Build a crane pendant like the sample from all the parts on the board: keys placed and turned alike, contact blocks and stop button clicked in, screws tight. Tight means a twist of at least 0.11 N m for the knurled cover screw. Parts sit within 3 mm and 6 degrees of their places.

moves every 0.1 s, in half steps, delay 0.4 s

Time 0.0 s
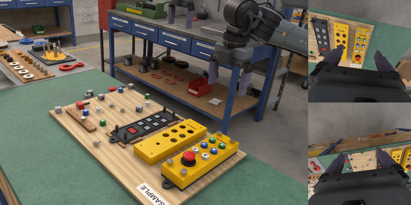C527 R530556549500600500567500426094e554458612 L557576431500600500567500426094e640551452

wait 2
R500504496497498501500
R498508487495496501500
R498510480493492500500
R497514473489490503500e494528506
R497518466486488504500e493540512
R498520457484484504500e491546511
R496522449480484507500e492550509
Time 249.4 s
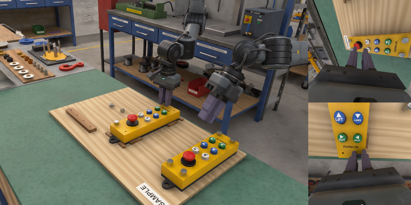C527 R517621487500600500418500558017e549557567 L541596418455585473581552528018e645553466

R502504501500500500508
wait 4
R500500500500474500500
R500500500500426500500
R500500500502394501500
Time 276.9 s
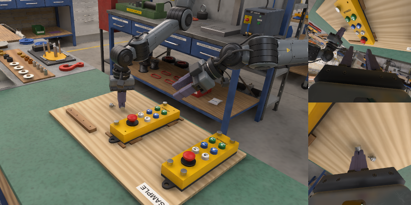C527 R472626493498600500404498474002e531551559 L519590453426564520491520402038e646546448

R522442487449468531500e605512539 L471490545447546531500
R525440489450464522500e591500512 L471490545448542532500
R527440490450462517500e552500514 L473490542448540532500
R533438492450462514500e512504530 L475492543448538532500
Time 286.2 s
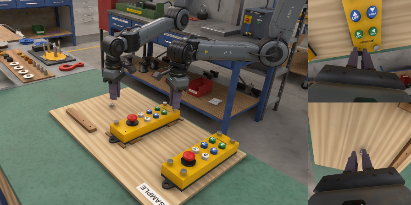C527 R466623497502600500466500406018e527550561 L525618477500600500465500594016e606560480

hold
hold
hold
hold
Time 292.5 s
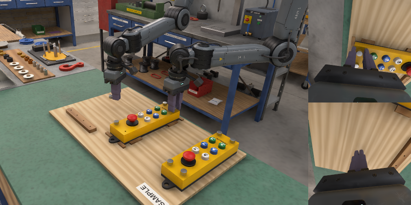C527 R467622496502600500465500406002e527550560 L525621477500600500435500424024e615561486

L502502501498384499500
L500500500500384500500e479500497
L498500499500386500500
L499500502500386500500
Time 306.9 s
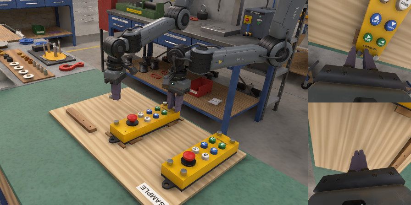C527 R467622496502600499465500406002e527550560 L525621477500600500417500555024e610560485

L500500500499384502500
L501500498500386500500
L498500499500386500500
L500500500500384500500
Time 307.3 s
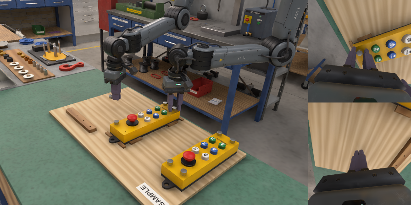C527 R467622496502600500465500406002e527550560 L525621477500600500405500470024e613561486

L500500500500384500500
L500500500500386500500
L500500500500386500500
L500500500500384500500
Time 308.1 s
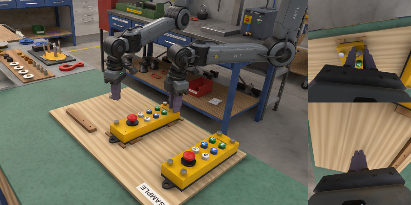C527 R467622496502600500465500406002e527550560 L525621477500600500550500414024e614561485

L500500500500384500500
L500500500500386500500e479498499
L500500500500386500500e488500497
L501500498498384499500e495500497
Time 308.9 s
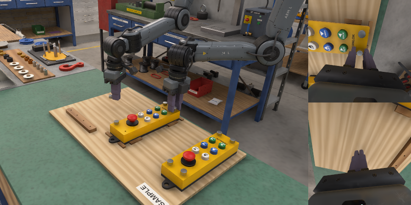C527 R467622496502600500465500406002e527550560 L525621477500600500565500576024e604560484

L500500500500412500476
L500498500500458500500
L500500500
hold
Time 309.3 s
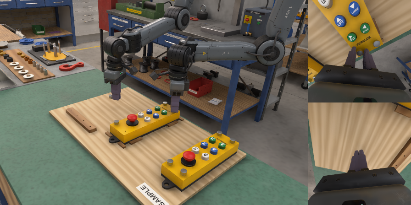C527 R467622496502600499465500406002e527550560 L525621477500600500493500600024e604560484

L500500500500500500500
hold
hold
hold
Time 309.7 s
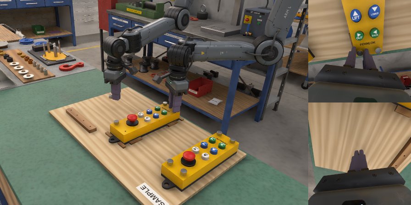C527 R467622496502600499465500406002e527550560 L525621477500600500464500593024e603560484

L500500500500526500500
L500500500500574500500
L500500500500606500500
L500500500500616500500
L500500500500616500500
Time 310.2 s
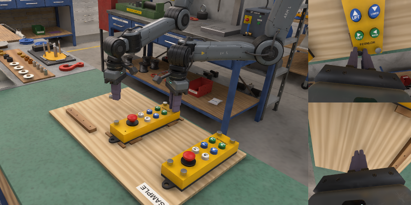C527 R467622496502600500465500406002e527550560 L525621477500600500466500594016e603560484

L501500498500616500500
L501500498500616500500
L500500500500616500500
L498500499500616500500
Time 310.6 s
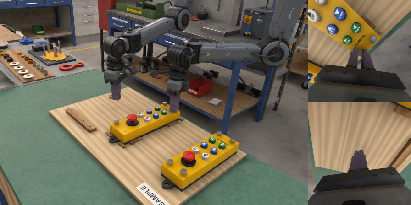C527 R467622496502600499465500406002e527550560 L525621477500600500544500590016e608561484

L498500499500616500500
L499500497500616500500
L499500497500616500500
L498500499500616500500
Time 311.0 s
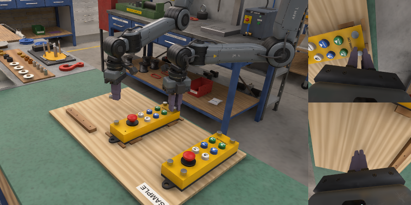C527 R467622496502600499465500406002e527550560 L525621477500600500598500522016e613561484

L498500499500614500500
L498500499500614500500
L498500499500616500500
L498500499500616500500
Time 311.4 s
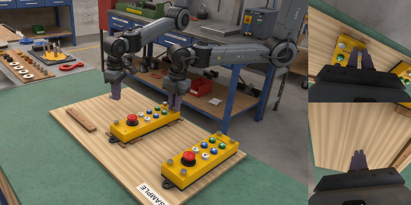C527 R467622496502600500465500406002e527550560 L525622477500600500578500437016e615561485

L498500499500616500500
L498500499500614500500
L498500499500614500500e475498495
L498500499500616500500
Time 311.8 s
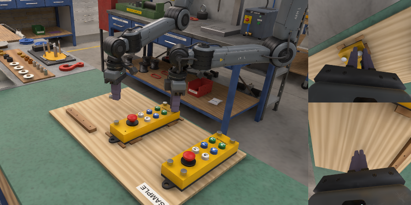C527 R467622496502600500465500406002e527550560 L525622477500600500499500400016e614561486

L498500499500616500500
L500500500500616500500
L500500500500616500500
L498500499500616500500e483498493
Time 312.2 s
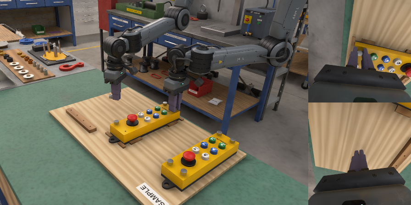C527 R467622496502600500465500406002e527550560 L525622477500600500422500438016e611561486

L498500499500614500500e496500495
L500500500500616500500e501500498
L500500500500618500500e501500498
L500500500500610500500e501502498
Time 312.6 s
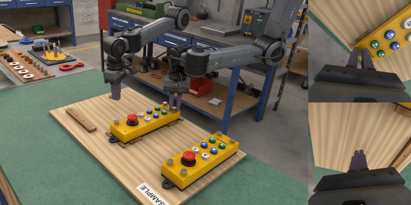C527 R467622496502600499465500406002e527550560 L525622477500600500403500523016e605560484

L500500500500596500500e502502501
L500500500500576500500
L500500500500552500500e499500497
L500500500500530500500
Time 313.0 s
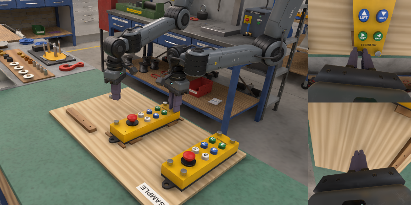C527 R467622496502600500465500406002e527550560 L525622477500600500456500590017e604560484

hold
hold
R504494500497480501500 L500500500500502500510
R510486499495456504500
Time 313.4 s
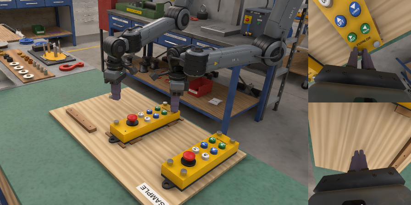C527 R467622496502600500465500406002e527550560 L525622477500600500504500600017e604560484

R515480497495438509500
R519476495494424510500
R520474498496418511500
R520474498496418511500
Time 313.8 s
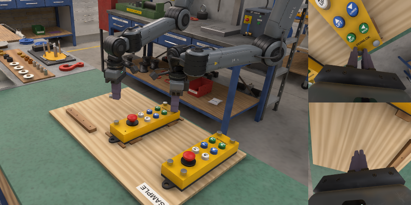C527 R467621496501600498476499403002e528550561 L525622477500600500507500600017e604560484

R521474496495418513500
R519474495491420515500 L500496500500500500512
R518476492483422518500 L500482500
R519476491474426520500e528514531 L497468501501496503500e508502542
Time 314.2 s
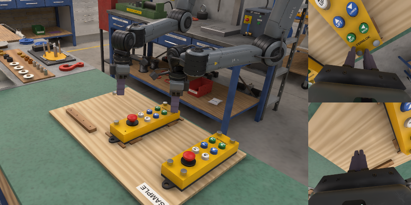C527 R472615495495600492542495409002e532554569 L525622477500600500508500600026e604560484

R517474491468430523500e524514538 L489466498499478518500
R517474491466432526500e517512545 L481470496499460534500
R520474486466436531500e508508558 L476470493502454543500
R519472488467440536500e496504570 L474468496508450549500
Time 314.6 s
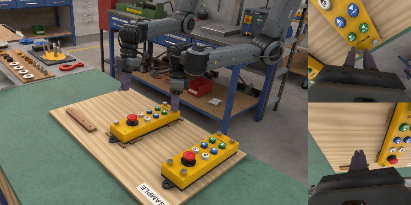C527 R476610494490597478583496444002e536557573 L525619477500600500507500600029e604560486

R517472491467442541500e494502578 L474466501517448550500
R517472491466442545500e495498579 L476464502529448550500
R517470491467446552500e499496576 L475462504543448542500e561484480
R517468491464450558500e503494569 L475458504554448534500e546502532
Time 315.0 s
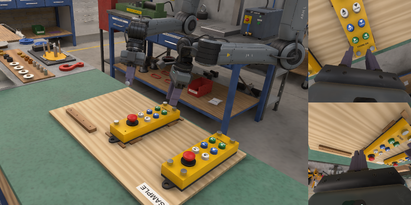C527 R480604491488585449599509492002e540559584 L520612476474597497478497597038e616560476

R516468493465456559500 L472456504562450529500
R516472493468464558500 L475458504566454525500
R509486480477478542500 L476456502571460521500
R499506469489492519500 L477456503573464518500
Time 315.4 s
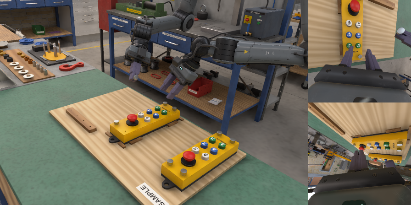C527 R484597489488565425584547527002e538559600 L514603476444583503447462576038e632555459

R495508474497498505500 L477456500575466514500
L476458502575468511500
L469474509558478509500e475508534
L461496514536488505500e463510527
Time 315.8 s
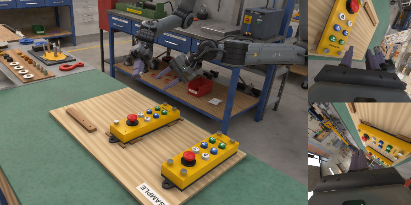C527 R487593486488544411554578531002e539558610 L509593477427565520440424525038e636557471

L457508514517494503500
L461514514
L476512509500500500500
hold
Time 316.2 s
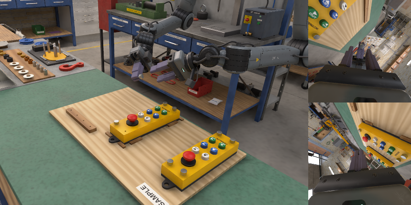C527 R486594484488543411553579531002e539558607 L503586479417546532446420474038e633559479

hold
hold
hold
hold
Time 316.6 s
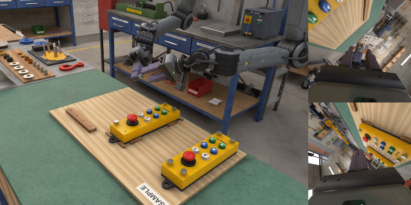C527 R486594484488543411553579531002e539558607 L496589481416544533447421469038e626560481

hold
L487504506
L475508511502500501500
L474510513
L481510509500500500462
L490506506
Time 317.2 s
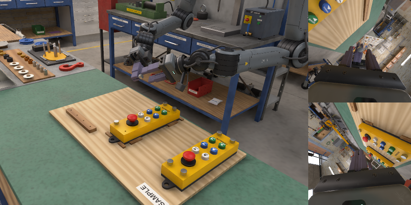C527 R486594484488543411553579531002e539558607 L496589481416544533447421469038e626560481

hold
hold
hold
hold
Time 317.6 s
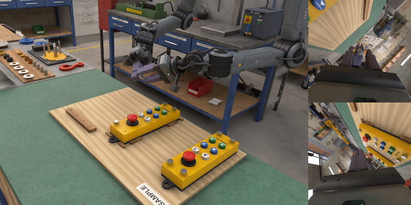C527 R486594484488543411553579531002e539558607 L491591484416543533447421469038e621561482

R500500500500500500516
hold
hold
hold
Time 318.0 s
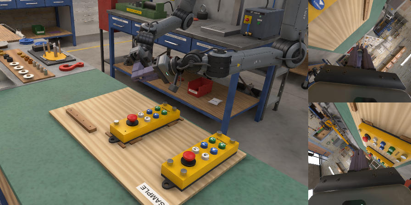C527 R486594484488543411553579531002e539558607 L491591484416543533447421469016e621561482

hold
hold
R501498503 L501498498
R503488523 L513492494
R503482546503502502500 L525488489504498498500
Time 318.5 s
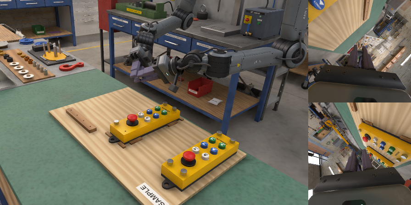C527 R486594484488543411553579531018e539558607 L491591484416543533447421469016e622561482

R493496563523508512500 L518496485520486486500
R476512572545516522500 L501506482536474475500e483502525
R465516579556522526500 L490510478547464467500e468502535
R462518584559524530500 L490514478549458464500
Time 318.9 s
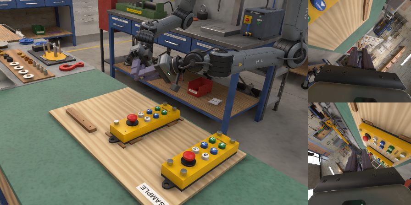C527 R487592487487544411553579531018e539558609 L493590482416543533447421469016e623561482

R469514577553522529500 L492512479544460468500
R474510568547520523500e464482525 L492510482539464474500
R474510568543518521500e431472527 L492510482536464475500
R470510582539516516500 L492510479540458472500
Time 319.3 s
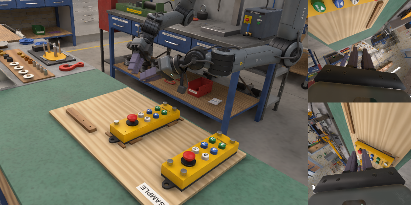C527 R481594504468567433546573551018e541555619 L493591478419551528444447436016e621561486

R469512591532512509500 L492512479545452471500
R473512581517504499500e505480542 L493512480543450474500e475496518
R476510572505500487500e563504530 L493512480538452476500e489500496
R484510563500498484500e583518509 L495512476538450476500e485498498
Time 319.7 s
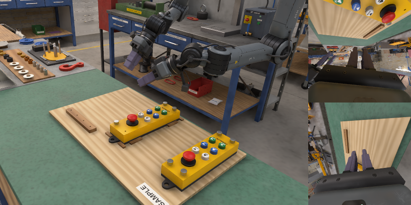C527 R475597520448577464542560568018e533551625 L491594474423560522459481410016e614560493

R489508549500498488500e569518494 L493510473540444475500e483498501
R493506531500500493500 L491510476541438478500e484498500
R496502511 L492512474538436478500e485498498
R499500502 L492512474537434480500e488500488
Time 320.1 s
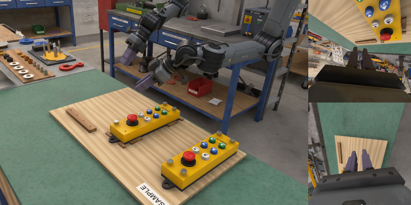C527 R470599538450583474546551573018e534547633 L490597469430569515496517402016e608560496

L492512474536434482500e486500489
L495512474535432484500e480498498
L493510477533430487500e481498489
L491510476530430488500e484498476
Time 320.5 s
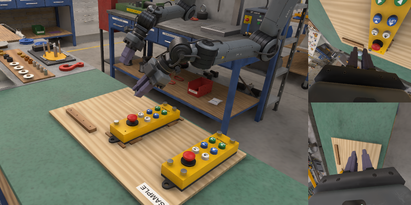C527 R468600543454585474548549573018e544550632 L488599463437578506545543422016e604559497

L493512473528430488500e478496478
L493512473528428491500e470494487
L493512477531426491500e465494484
L494512478532428489500e461490479
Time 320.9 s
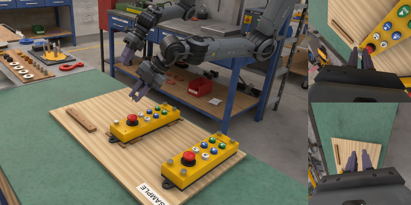C527 R468600543454585474548549573018e544550632 L486602458446584497581551470016e600559495

L495510476532428489500e458488477
L494510478532426489500e457486475
L493512480533426487500e457484470
L494512478529426487500e454480473
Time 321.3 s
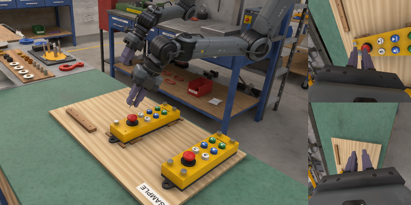C527 R468600543454585474548549573018e544550632 L485605452457590490585544529016e594558491

L494510478526424487500e448476481
L495510481524422486500
L493510480521422484500
L494510478517422482500
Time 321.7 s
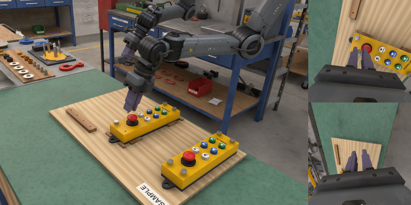C527 R468600543454585474548549573018e544550632 L484607447471595493556523580016e584554485

L494508478515422483500
L495510481510424483500
L495512481507428483500
L495518485504450489500
